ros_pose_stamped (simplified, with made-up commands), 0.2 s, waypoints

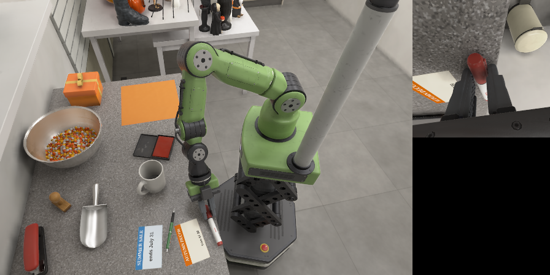R 219 329 20, -26 46 -85, -87 -50 0, 18. Camera 176 673 834, 9 -62 -78, -99 -16 0
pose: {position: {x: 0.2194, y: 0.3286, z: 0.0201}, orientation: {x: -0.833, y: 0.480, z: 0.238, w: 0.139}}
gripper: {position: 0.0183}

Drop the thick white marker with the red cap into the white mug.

pose: {position: {x: 0.2280, y: 0.3270, z: 0.0650}, orientation: {x: -0.850, y: 0.448, z: 0.209, w: 0.180}}
gripper: {position: 0.0091}
